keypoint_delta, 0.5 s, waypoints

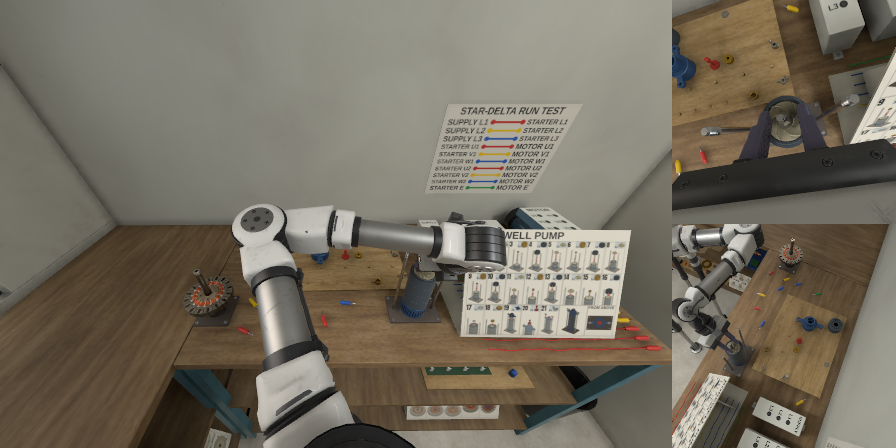R 234 429 400, -1 81 58, 100 1 -1, 32. Base. Camera 624, 0 59 80, 100 0 0

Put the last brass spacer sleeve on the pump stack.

R469451459522501504520501488 B500500500
